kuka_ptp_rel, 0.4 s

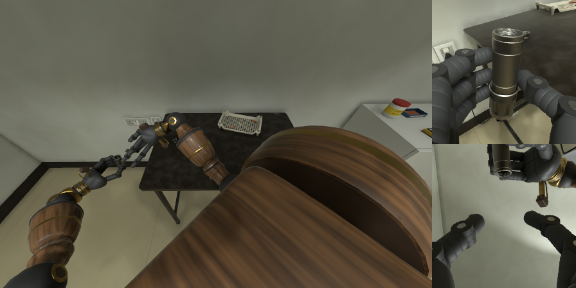R joints 23 7 96 59 -75 -140, 672 -104 196, 51 76 -40, -84 55 -3, 42, tips 0 -30 145, 23 102 129, 0 29 147, -23 103 129. L joints 48 -3 24 87 -73 -28, 724 -25 86, 23 -97 -10, -96 -21 -18, 21, tips 0 21 144, 23 -18 146, 0 -18 146, -23 -20 146. Torso joints 683. Camera 105 -57 671, 48 -48 -74, -71 -70 0

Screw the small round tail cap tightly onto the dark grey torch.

R: PTP_REL {A1 -0.14, A2 0.60, A3 0.83, A4 0.49, A5 -0.26, A6 0.59}
R: GRIP(42.0)
L: PTP_REL {A1 -0.67, A2 0.00, A3 1.43, A4 -0.26, A5 0.01, A6 0.73}
L: GRIP(6.6)
